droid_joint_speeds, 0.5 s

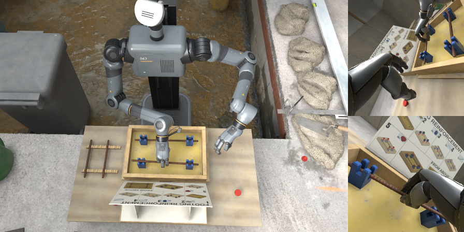R joints 25 12 -55 99 -20 -79 67, 557 46 243, 26 1 -96, 96 -3 26, 6, tips 17 34 123, 24 56 125, 6 57 124, -14 43 56. L joints -18 61 17 127 84 -51 -40, 501 343 339, 39 -4 -92, -58 77 -28, 66, tips 17 -5 124, 27 -88 125, 6 -88 125, -13 -40 66. Torso joints 582. Base. Camera 966 120 1609, -45 -2 -89, -3 100 -1

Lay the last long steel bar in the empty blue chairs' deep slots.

[-0.01, 0.02, -0.04, -0.06, -0.01, 0.06, 0.07, 1.00, 0.000, 0.000, 0.000, 0.000, 0.000, 0.000, 0.000, 0.000, 0.000, 0.000, 0.000, 0.000, 0.00, 0.00, 0.00, 0.00, 0.00, 0.00, 0.00, 0.31, 0.000, 0.000, 0.000, 0.000, 0.000, 0.000, 0.000, 0.000, 0.000, 0.000, 0.000, 0.000, 0.002, 0.000, 0.000, 0.000]
